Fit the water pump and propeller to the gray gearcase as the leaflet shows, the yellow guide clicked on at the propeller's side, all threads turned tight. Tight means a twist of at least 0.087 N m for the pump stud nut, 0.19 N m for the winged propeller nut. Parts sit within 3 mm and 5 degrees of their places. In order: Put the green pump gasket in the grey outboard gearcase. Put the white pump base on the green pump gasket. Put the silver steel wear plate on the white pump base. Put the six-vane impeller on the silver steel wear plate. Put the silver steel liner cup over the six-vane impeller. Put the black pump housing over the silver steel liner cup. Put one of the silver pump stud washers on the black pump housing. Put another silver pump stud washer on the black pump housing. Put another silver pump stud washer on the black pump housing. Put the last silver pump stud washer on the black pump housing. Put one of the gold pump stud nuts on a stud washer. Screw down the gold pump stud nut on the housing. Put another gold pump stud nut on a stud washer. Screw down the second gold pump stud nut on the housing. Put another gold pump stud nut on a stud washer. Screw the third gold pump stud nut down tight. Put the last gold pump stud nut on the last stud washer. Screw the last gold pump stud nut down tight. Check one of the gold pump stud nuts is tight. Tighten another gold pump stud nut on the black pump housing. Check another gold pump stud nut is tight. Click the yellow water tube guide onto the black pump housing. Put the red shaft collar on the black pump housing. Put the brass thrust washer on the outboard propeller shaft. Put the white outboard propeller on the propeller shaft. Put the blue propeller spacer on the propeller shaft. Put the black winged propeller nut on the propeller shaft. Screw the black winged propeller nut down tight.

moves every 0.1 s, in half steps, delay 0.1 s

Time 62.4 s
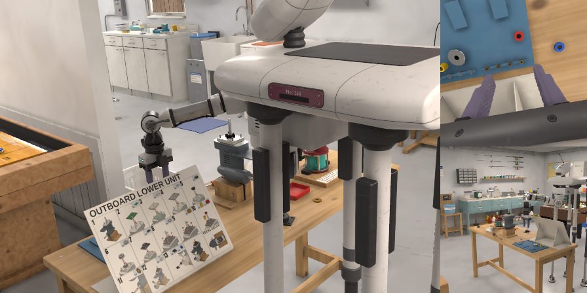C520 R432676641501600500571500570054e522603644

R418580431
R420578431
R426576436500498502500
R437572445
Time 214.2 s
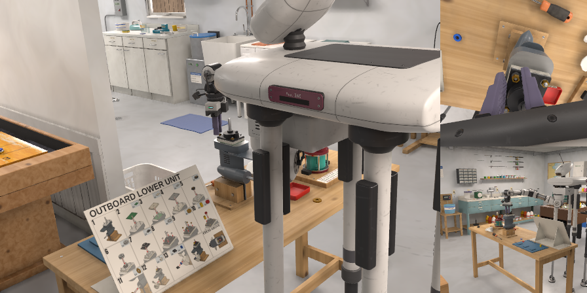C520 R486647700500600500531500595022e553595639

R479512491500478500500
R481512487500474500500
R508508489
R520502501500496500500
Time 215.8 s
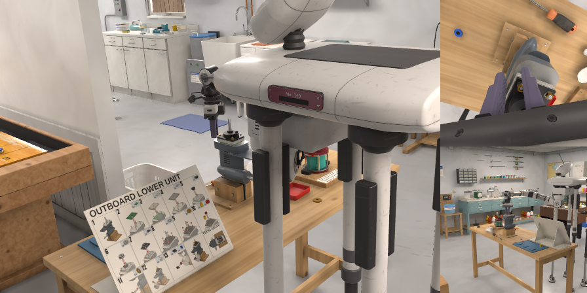C520 R483649699500600500518500598022e552596640

R512500518
R494500515
R478500497
R488500484
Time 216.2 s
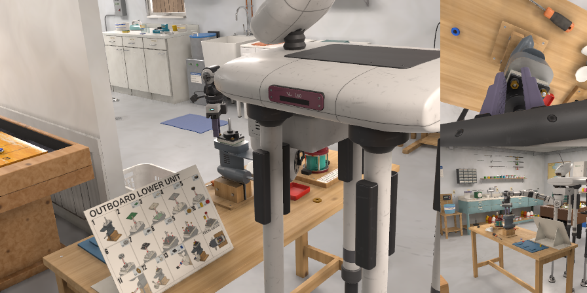C520 R484649701500600500518500598022e552597640

R512498483
R522498499
R512500518
R498500516
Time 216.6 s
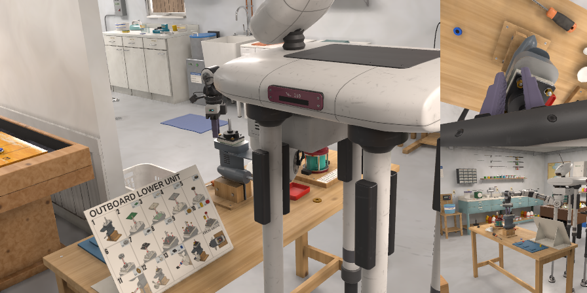C520 R485649699500600500518500598022e554596639

R480500497
R488502484
R510500483
R522498499
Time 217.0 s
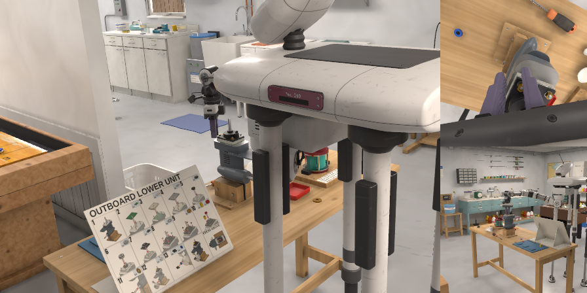C520 R483650699500600500518500598022e552596640

R512500518
R498500516
R478500497
R488500484
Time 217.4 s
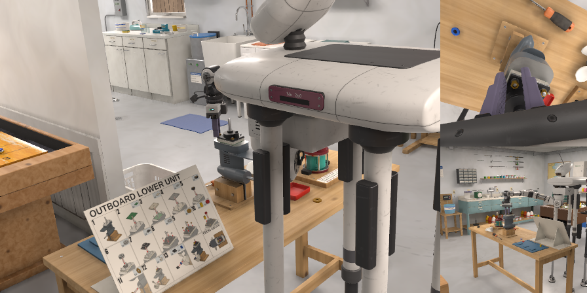C520 R484649701500600500518500598022e552597640

R510498483
R522498499
R512500520
R500500518
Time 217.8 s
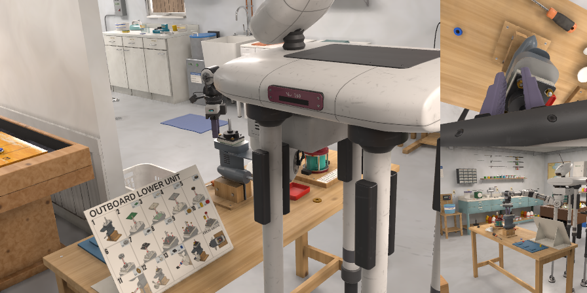C520 R485649699500600500518500598022e554596639

R480500497
R488500482
R510500483
R523500497
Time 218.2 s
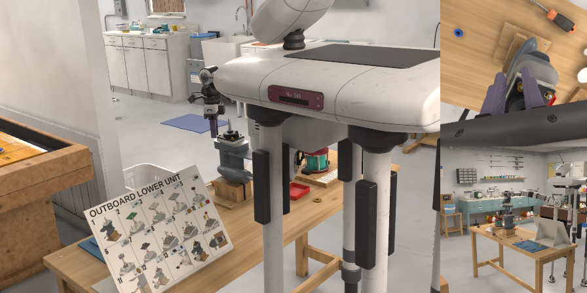C520 R483649699500600500518500598022e552596640

R511500511
R498500512
hold
hold
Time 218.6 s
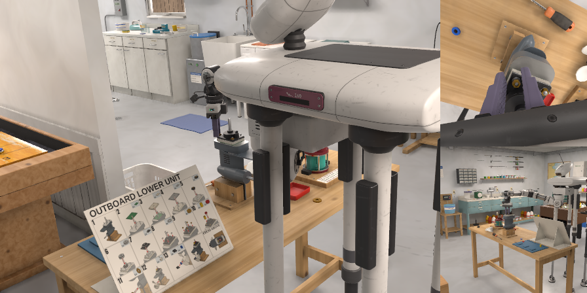C520 R485649701500600500518500598022e553596639

hold
hold
R491500495
R483500490
R500500488
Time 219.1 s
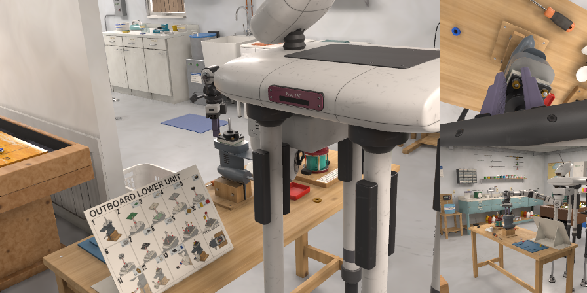C520 R484649700500600500518500598022e552596640

R519500490
R519500509
R505500521
R487498508
